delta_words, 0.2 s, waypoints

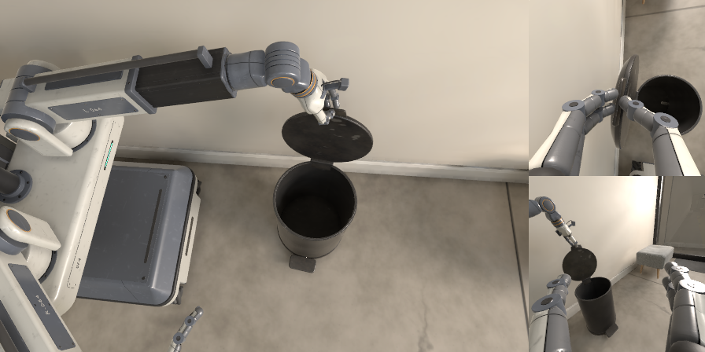R -139 716 -55, 81 7 58, 58 4 -81, 126, tips 0 -75 146, 12 74 147, -12 74 147. L 102 754 467, 45 88 17, -10 23 -97, 1, tips 0 11 145, 12 -6 146, -12 -8 145. Camera 1375, -7 93 36, 100 8 0

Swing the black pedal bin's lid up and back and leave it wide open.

L right 1 up 1 away 6 tipleft 1 close 1t500492497i500508496m500503499
